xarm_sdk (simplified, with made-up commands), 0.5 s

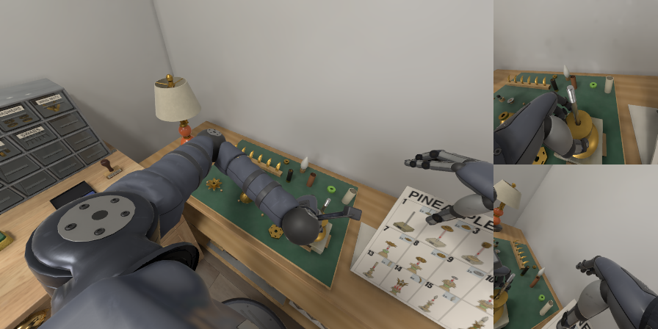R 503 -93 326, 36 35 -87, 61 61 50, 96, tips 15 -12 123, 21 106 124, 4 106 125, -13 107 122, -28 104 102. L 455 46 109, 29 -38 -88, -80 -60 0, 34, tips 15 -14 124, 15 -82 126, 6 -45 63, -10 -43 56, -22 -41 51. Base. Camera 114 51 612, 55 44 -71, 63 -78 0
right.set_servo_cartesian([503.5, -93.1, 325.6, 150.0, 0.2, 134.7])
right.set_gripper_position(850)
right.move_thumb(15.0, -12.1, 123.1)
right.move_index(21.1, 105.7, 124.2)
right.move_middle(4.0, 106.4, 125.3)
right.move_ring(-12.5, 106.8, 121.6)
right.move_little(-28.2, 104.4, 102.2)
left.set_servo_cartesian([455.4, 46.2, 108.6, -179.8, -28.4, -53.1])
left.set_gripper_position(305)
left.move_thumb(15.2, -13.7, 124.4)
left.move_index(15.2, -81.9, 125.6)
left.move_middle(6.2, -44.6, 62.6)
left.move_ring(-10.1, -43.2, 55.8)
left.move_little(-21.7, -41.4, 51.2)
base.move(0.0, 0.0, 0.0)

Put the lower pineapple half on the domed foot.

right.set_servo_cartesian([503.3, -93.2, 325.9, 149.9, 0.2, 134.7])
right.move_thumb(14.9, -12.0, 123.1)
right.move_index(21.1, 105.6, 124.3)
right.move_middle(4.0, 105.4, 125.3)
right.move_ring(-12.6, 106.7, 121.6)
right.move_little(-28.2, 104.3, 102.2)
left.set_servo_cartesian([455.3, 45.2, 99.9, -179.8, -28.4, -53.1])
left.set_gripper_position(170)
left.move_thumb(16.8, -30.9, 122.2)
left.move_index(16.7, -63.6, 122.5)
left.move_middle(6.2, -44.6, 62.5)
left.move_ring(-10.4, -42.6, 55.9)
left.move_little(-20.8, -40.5, 52.0)
